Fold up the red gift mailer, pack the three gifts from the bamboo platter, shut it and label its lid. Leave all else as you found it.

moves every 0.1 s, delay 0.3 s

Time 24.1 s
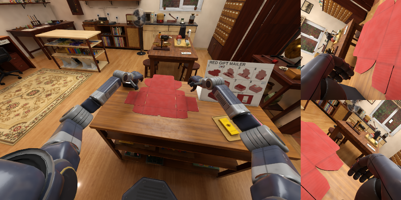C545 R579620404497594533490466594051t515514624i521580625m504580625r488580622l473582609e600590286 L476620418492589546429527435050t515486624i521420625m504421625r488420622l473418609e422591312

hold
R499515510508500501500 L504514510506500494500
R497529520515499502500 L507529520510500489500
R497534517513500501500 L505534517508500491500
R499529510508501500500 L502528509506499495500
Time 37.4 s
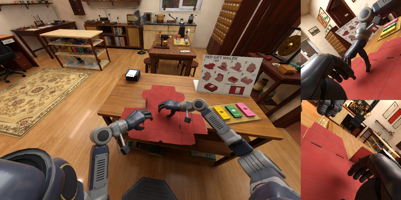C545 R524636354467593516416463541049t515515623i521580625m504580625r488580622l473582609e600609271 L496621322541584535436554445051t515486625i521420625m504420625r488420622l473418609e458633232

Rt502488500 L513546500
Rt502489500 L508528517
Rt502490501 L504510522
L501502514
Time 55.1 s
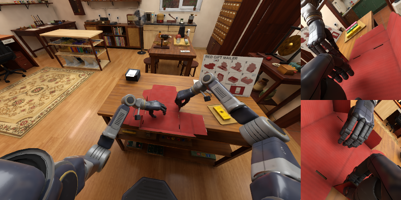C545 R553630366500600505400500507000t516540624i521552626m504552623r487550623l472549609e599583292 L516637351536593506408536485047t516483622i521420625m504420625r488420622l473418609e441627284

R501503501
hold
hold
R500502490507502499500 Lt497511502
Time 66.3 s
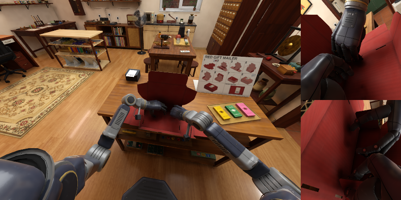C545 R545637350528579554412499547000t514539623i521551626m508550624r488549621l472569610e606611257 L517636351536593507408537485055t511490624i521420625m504420625r488420622l473418609e441627285

Lt502499500
Lt503498500
L500500500t503497500
Lt503496500
Lt501495501
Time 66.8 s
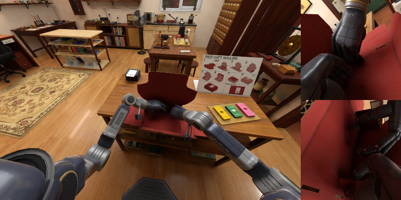C545 R546637350528579554412499547000t514539623i521551626m508550624r488549621l472569610e607611257 L517636351536593506408536485056t513492624i521420625m504420625r488420622l473418609e441627285

hold
Rt505526489i500492498m497494497r499500500l500495500 Lt500503500i500495500m500494500r500495500l500494500
R503509501t504521492i499486494m496498498r500498499l500487500 Lt500513500i500486500m500486501r500486500l500487498
R503511501t506534482i498476488m497493496r501496498l500481500 Lt500513500i500486500m500487501r500486500l500488497
R502510501t507539477i497472485m499491494r501494497 L500499499500501499500t500510500m500492500
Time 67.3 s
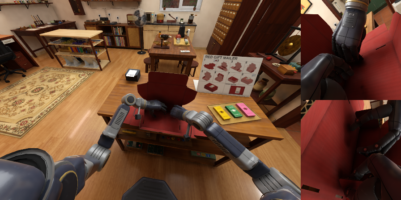C545 R546637350528579554412499547000t514539623i521551626m508550624r488549621l472569610e607611257 L517636351536593506408536485052t515487625i521420625m504420625r488420622l473418609e441627285

R502511501t507539478 L499496498t500508500
R502513501m501491495 L494478500t500507499
R503515501t508539477i498473486r501495498 L489458503t500502500
L480452504t500499500
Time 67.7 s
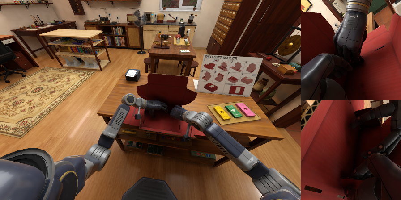C545 R546638351528579554412499548000t513540623i521552626m504551624r487549621l472550610e606611257 L517635351537593506408537485077t515498625i521406625m504406626r487405622l473407608e441627285

L471456504500499498500
L457467498502494495500
L447477490503490491500
L441486484503488488500
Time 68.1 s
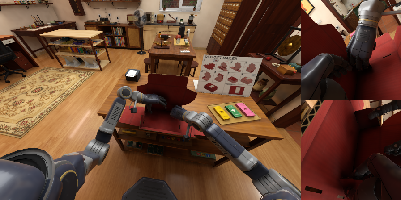C545 R546638351528579555412498548000t513540623i520552626m506551624r487549621l472549610e606612257 L510618352537593507409538485081t515502625i521405625m504406625r488405622l473407608e438622292

L438492482503486487500
L438500482500486486500
L440508482497487486500
L441516482495487486500
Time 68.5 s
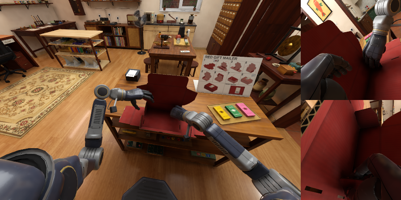C545 R546638351528579555412498548000t513540623i520552626m506551624r487549621l472549610e606612257 L487608348549586518419552474080t515501625i521405625m504406625r488405622l473407608e435630277

L442523482494487485500
L444530482494487485500
L447535482493488485500
L452541483493489486500
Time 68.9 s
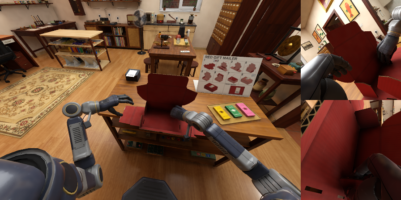C545 R546638351528579555412498548000t513540623i520552626m506551624r487549621l472549610e606612257 L461611340561574527439566456080t515501625i521405625m504406625r488405622l473407608e440635261

L458546485494491488500
L471549491495493492500
L484552497497496496500
L497557504498499498500
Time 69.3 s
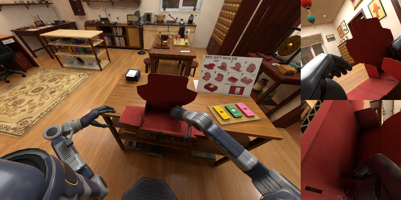C545 R546638351528579555412498548000t513540623i520552626m506551624r487549621l472549610e606612257 L439626332571562533464572441080t515501625i521405625m504406625r488405622l473407608e445636255

L505556510
L506536508499500501500
L503513503
hold
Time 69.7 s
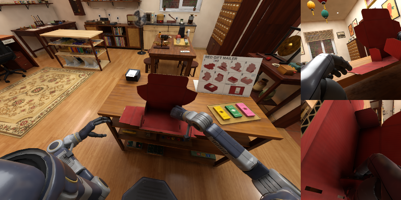C545 R546638351528579555412498548000t513540623i520552626m506551624r487549621l472549610e606612257 L433646331574558534472573437080t515501625i521405625m504406625r488405622l473407608e446636255

hold
hold
hold
L501500502
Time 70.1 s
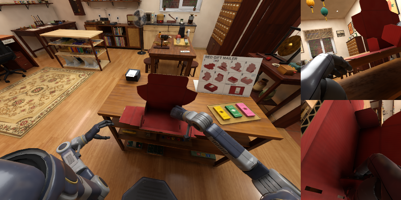C545 R546638351528579555412498548000t513540623i520552626m506551624r487549621l472549610e606612257 L434655333574558534472572437080t515501625i521405625m504406625r488405622l473407608e445636255

L502501503
hold
hold
hold
L518502507500499500500
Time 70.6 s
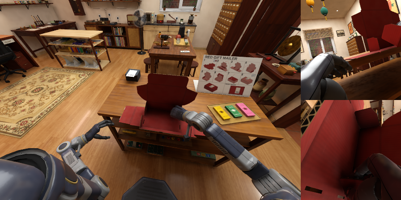C545 R546638351528579555412498548000t513540623i520552626m506551624r487549621l472549610e606612257 L434656333574559534471572437080t515501625i521405625m504406625r488405622l473407608e445636255

L535504513500498500500
L536503512500498500500
L527499509500498500500
L516488507
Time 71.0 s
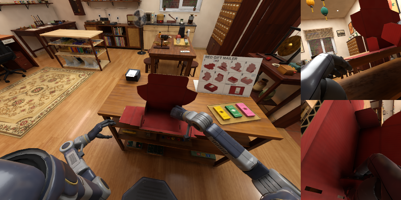C545 R546638351528579555412498548000t513540623i520552626m506551624r487549621l472549610e606612257 L442656336573559534472572436080t515501625i521405625m504406625r488405622l473407608e449636253

L508476504
L507467503497500496500
L510463502494501492500
L514465500494500489500
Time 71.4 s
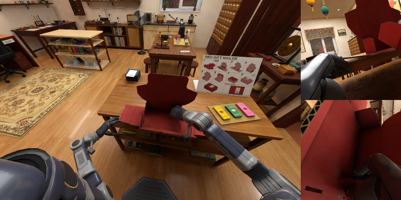C545 R546638351528579555412498548000t513540623i520552626m506551624r487549621l472549610e606612257 L449651338573559536473572436080t515501625i521406625m504406625r488405622l473407608e453636249

L518471498495498488500
L523476496496496489500
L528480494497495490500
L534485491497494491500e531492472
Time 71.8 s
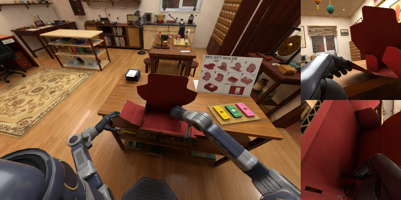C545 R546638351528579555412498548000t513540623i520552626m506551624r487549621l472549610e606612257 L455636338580550532484569430080t515501625i521406626m504406625r488405622l473407608e455636246

L536489490497493492500i501500500e534489470
L523494494499495495500
hold
L501501501
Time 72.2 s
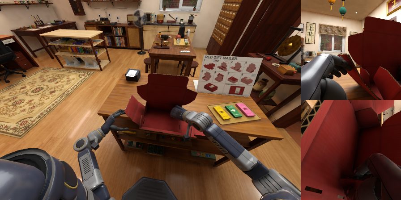C545 R546638351528579555412498548000t513540623i520552626m506551624r487549621l472549610e606612257 L467629335583542536499567426081t515501625i520405625m504406625r488405622l473407608e463634238

Li501501500
Li501502500
hold
hold
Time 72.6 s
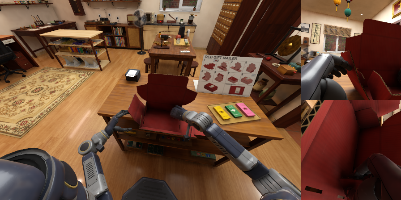C545 R546638351528579555412498548000t513540623i520552626m506551624r487549622l472549610e606612257 L471628333584539539503567426081t515501625i521405625m504406625r488405622l473407608e469632233

L501501501
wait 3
Le504499502
L501501501
Lt500498500i501504501m500502500r500502500l499504501e507499504
L505502499500499498500t500490500i500506500m500505500r500510500l499506501
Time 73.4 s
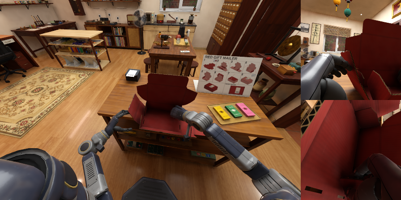C545 R546638351528579555412498548000t513540623i520552626m506551624r487549622l472549610e606612257 L471628333584539538503567426080t515501625i521406625m504406625r488405622l473407608e469632233

L511502497500499495500m500505500
L515502495500499494500t500497500i500504500m500505500r500505500
L515503495500499495500t500497500i500505500m500505500r500502500
L514503496500499496500i500503500m500501500
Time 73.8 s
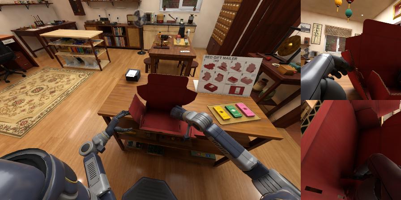C545 R546638351528579555412498548000t513540623i520552626m506551624r487549622l472549610e606612257 L473628333585536539506567426068t515493625i521411625m504410625r488413622l473416611e473630232

L513503496500499497500t501484499i500509500m500503500
L513503496501499498500t502470495i500517499m500507499
L513502497501499498500t500503500i501502500m500502500l500501499
L512502498l499496498e511495498
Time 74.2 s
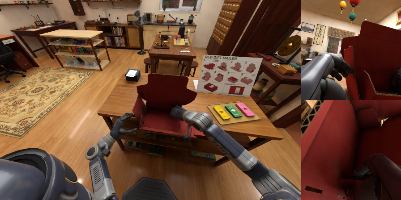C545 R546638351528579555412498548000t513540623i520552626m506551624r487549622l472549610e606612257 L479629330586530541512566426059t515488625i520414625m504414625r488415622l473417611e478627228

L511501499i501493500l499495498e511495500
L511495505499503500500i501494500l499494498e502500502
L512489511498506501500i501494501
L512485516499509503500i501495501
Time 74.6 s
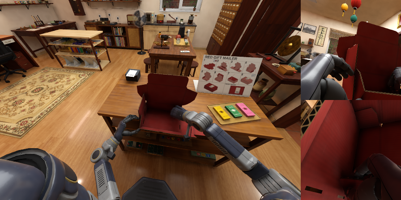C545 R546638351528579555412498548000t513540623i520552626m506551624r487549622l472549610e606612257 L483629329586528543515567427056t515489625i521419625m504416625r488415622l473417611e483625227

L512484516501512505500
L512487514503514507500i501497500r500501500l499494498
L513491511504514509500t500491500i500504500m500502500r500504500l499500498
L516495506505515510500t501481499i500510500m500505500
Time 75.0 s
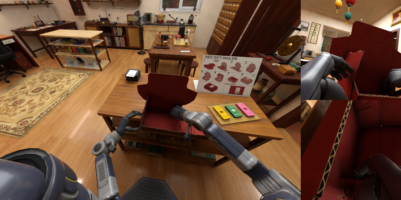C545 R546638351528579555412498548000t513540623i520552626m506551624r487549622l472549610e606612257 L488623333590531532503567425064t515492625i521412626m504416625r488415622l473417611e474630231

L519499502505514511500t502471495i500515499m501507499
L515501501504510508500t501478496i500510499
Lt500488497i500507499m501509500r500504500l500503500
Lt498498500i500501500r500502500l500508500
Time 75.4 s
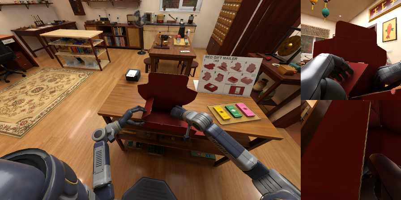C545 R546638351528579555412498548000t513540623i520552626m506551624r487549622l472549610e607612257 L493621335589542516479571432044t516479624i521421625m504418624r488419622l473417609e461635240

Lt498502501i500498501m500506501r500501500
Lt498502501r500501500
L501501501500500500500t498503501i500497500
Lm500503500
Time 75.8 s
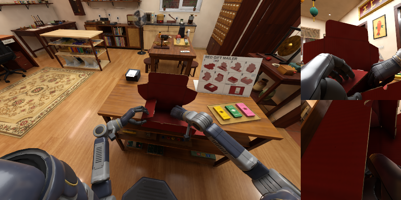C545 R546638351528579555412498548000t513540623i520552626m506551624r487549622l472549610e606612257 L494621335589544514475571434037t517475623i521426625m504422625r488420622l472424609e458635241

Lr500501500
hold
L501501501500500500500
Lr500501500
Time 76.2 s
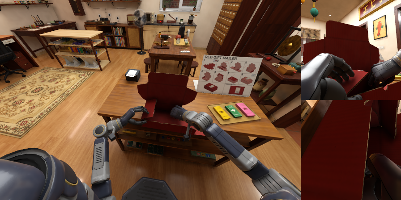C545 R546638351528579555412498548000t513540623i520552626m506551624r487549622l472549610e606612257 L494621335589544514475572435041t516478624i521423625m504422625r488421622l472425609e459635241

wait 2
Lr500501500
Lt499501499i500499500
L503502502499501501500t499506500i500496500m500498500r500497500l500495501
Lt499511500i500493500m500494500r500493500l500492501
Lt499512500i500493500m500491500r500492500l501491500
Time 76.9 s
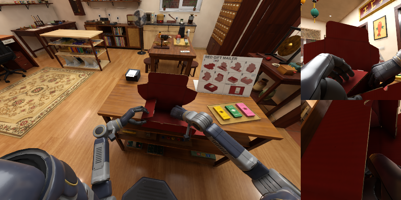C545 R546638351528579555412498548000t513540623i520552626m506551624r487549622l472549610e606612257 L494621335589543515476572435041t516479624i521422625m504423625r488422622l472425609e459635240

Lt499509500m500493500
Lt500506500m500495500l500497500
L501501502t500504500l500498500
Ll499497500
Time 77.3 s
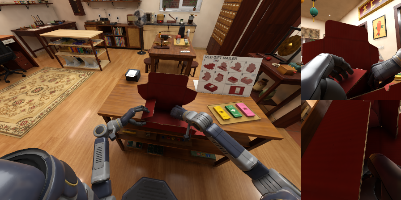C545 R546638351528579555412498548000t513540623i520552626m506551624r487549622l472549610e606612257 L495621335589544514475571435060t515490624i521415625m504415625r488415622l473416610e458635241

L501501501t499500500l500498500
Lt500498500m500501500
hold
Lt500498500l500499500
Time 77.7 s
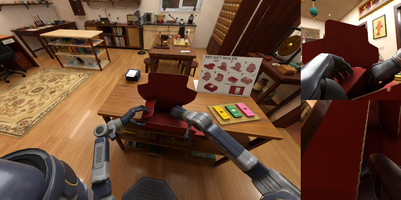C545 R546638351528579555412498548000t513540623i520552626m506551624r487549622l472549610e606612257 L495621335589544514475571435067t515495624i521415625m504412625r488414622l472411609e458635241

Lm500502500l500501500
Lt500498500
Lm500503500
L502501502499501504500t500498500l500499499
L504502503498502511500t499497501m500504501r500500499l500499499
L506503504498503516500
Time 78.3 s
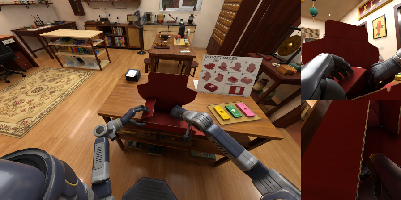C545 R546638351528579555412498548000t513540623i520552626m506551624r487549622l472549610e606612257 L495621335589544514475571435065t515493624i521415625m504412625r488414622l473415610e458635241

L506503504498503518500l500499499
L506504504498502518500m499502500l499497499
L506504504499502518500m499501500r500500501
L505504504499502518500t498499499l499495499
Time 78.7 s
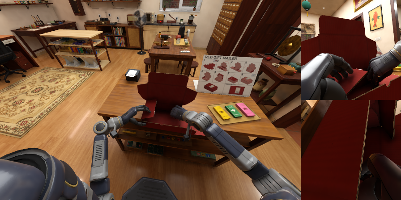C545 R546638351528578555412498548000t513540623i520552626m506551624r487549622l472549610e606612257 L496622336580559510461565434063t516492625i521415625m504415625r488414621l474418611e452636246

L505504503499502519500l499495499
L504504502499502519500m500499500l499495499
L504505502500502518500t497499499l499496499
L504505502500502518500t497499500m500499501l499496499
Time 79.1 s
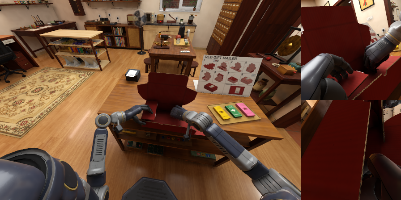C545 R546638351528578555412498548000t513540623i520552626m506551624r487549622l472549610e606612257 L497623336562578508444551435062t516492625i521415625m504416625r488413622l474417611e445636253

L504505501500502519500
L503506501501502519500
L503506502501502518500
L503505502501502518500e486489530
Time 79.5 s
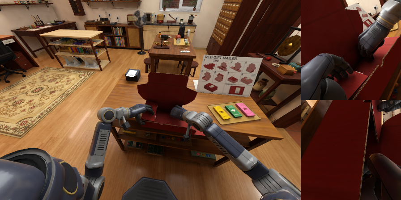C545 R546638351528578555412498548000t513540623i520552626m506551624r487549622l472549610e606612257 L498625336542590507432537437062t516492624i521415625m504415625r488413622l473412610e439635260

L502506501500502519500r499502500
L500506501500504518500m501500499
L499506500500506517500
L495507500501509514500
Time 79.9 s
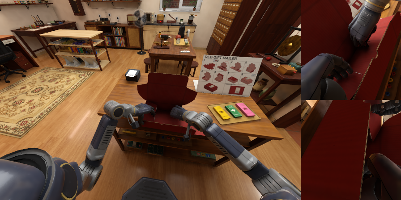C545 R546638351528579555412498548000t513540623i520552626m506551624r487549622l472549610e606612257 L498626336513599509422516440063t515492624i521415625m504414626r488413622l472410609e433630275

L489507499500512508500r501502500
L488506501499514504500r501503500
L494506508499516501500m499500500
L500506511499513500500t501500500r501505500
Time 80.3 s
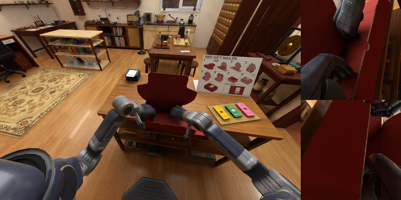C545 R546638351528579555412498548000t513540623i520552626m506551624r487549622l472549610e606612257 L496628336492599511414499449063t515492624i521415625m504414625r486412622l472410609e430626282

L501504508t502501500
hold
L500501501500500500500
Lr499501500
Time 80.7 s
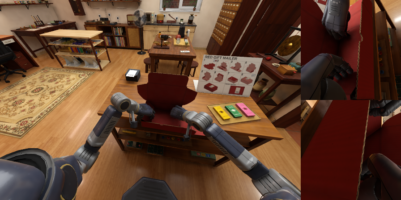C545 R546638351528579555412498548000t513540623i520552626m506551624r487549622l472549610e606612257 L494630339492599512406497467062t514491624i521415625m504414625r488414621l472410609e428624285

hold
hold
L501503502498504500500t500495500i500506500m500505500l500504500
L501504503498508500500r499500500
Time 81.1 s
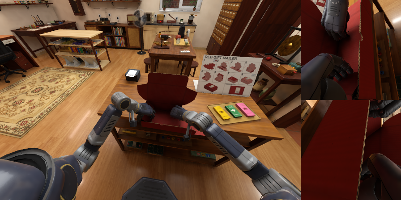C545 R546638351528579555412498548000t513540623i520552626m506551624r487549622l472549610e606612257 L494630339493599513406497467063t515492624i521415625m504414625r488415621l472410609e428624285

L500505503498510499500t500495500i500505500m501500500l500504500
L499505503498511498500t500496500i500505500l500504500
L498505503497511498500t500496500i500505500l500505500
L497504502497511499500t500496500i500500501l500504500
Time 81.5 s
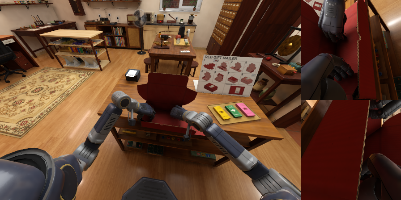C545 R546638351528579555412498548000t513540623i520552626m506551624r487549622l472549610e606612257 L494631339494599512403497475055t515488624i521420625m504417625r487415621l472415609e428624286

L497504502497511499500t500496500i500499500l500504500
L498504502498511498500t500496500l500504500
L498504503498510498500l500504500
L497503503498509498500t500497500i500501500l500504500
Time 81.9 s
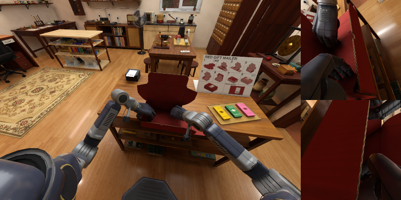C545 R546638351528579555412498548000t513540623i520552626m506551624r487549622l472549610e606612257 L493633340499600508400499494051t515483624i521420626m505415625r487415621l472420609e427622288

L497503503497509498500t500497500i500501500l500504500
L497504504497508498500t500497500i500501500l500505500
L496503504498506498500t500497500i501500500l500505500
L496502504500504498500t500497500l500499500
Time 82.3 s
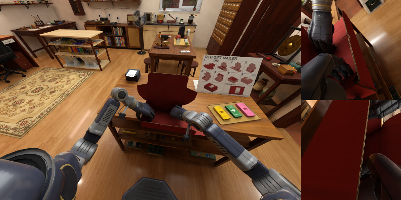C545 R546638351528579555412498548000t513540623i520552626m506551624r487549622l472549610e606612257 L492634341503600505400503508048t515479624i521418625m505415625r487415621l472426609e426620290

L496502504500502498500t500497500l500499500
L496502504t499497500i500501500
L497501503499500498500t499497500i499501500
L497501503499499498500t500497500l499500500
